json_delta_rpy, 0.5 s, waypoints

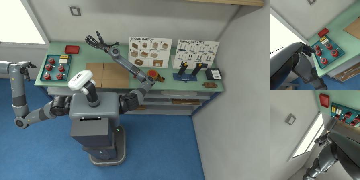R 619 54 1252, 38 55 74, 30 69 -66, 96, tips 17 -13 122, 29 106 123, 6 107 125, -18 107 121. L 361 504 1110, 0 0 -100, -100 0 0, 96, tips 17 13 122, 29 -106 123, 6 -107 125, -18 -107 121. Base. Camera -324 -156 2044, 49 -10 -86, -6 -100 8

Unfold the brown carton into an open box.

{"right": {"position": {"x": 97.6, "y": -191.5, "z": -131.3}, "rotation": {"roll": 49.7, "pitch": 58.2, "yaw": 1.6}, "thumb": {"thumb_x": -0.1, "thumb_y": 0.1, "thumb_z": 0.0}, "index": {"index_x": 0.0, "index_y": -0.1, "index_z": 0.0}, "middle": {"middle_x": 0.0, "middle_y": -0.1, "middle_z": 0.0}, "ring": {"ring_x": 0.0, "ring_y": -0.1, "ring_z": 0.0}}, "left": {"position": {"x": -0.1, "y": 0.0, "z": 0.0}, "rotation": {"roll": 0.1, "pitch": 0.0, "yaw": 0.0}}, "base": {"forward": 0.1, "left": 0.0, "turn_left": 0.0}}
